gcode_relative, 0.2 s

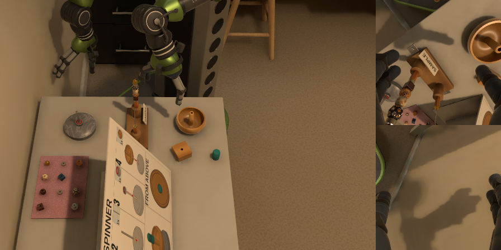R 288 -172 662, 49 0 -87, 86 -15 49, 126, tips 0 -75 146, 12 74 147, -12 74 147. L 271 230 897, 6 -8 -100, -12 99 -9, 103, tips 0 61 146, 12 -59 147, -12 -59 147. Base. Camera 900 814 1961, -46 -35 -82, -67 74 6

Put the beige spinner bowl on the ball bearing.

T2 G91 G1 X-13.4 Y39.2 Z-6.6 A1.7 B1.6 C-1.4 S102.8
